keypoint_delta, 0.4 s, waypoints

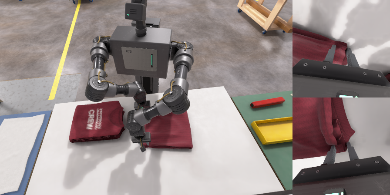R -35 938 587, 15 99 0, -99 15 1, 36. L -39 939 356, 15 99 0, -99 15 1, 35. Base. Camera 956, -2 79 62, 100 3 0

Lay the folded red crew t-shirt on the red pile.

R505502499490502501508499501 L506502499507499502491502502 B500500500
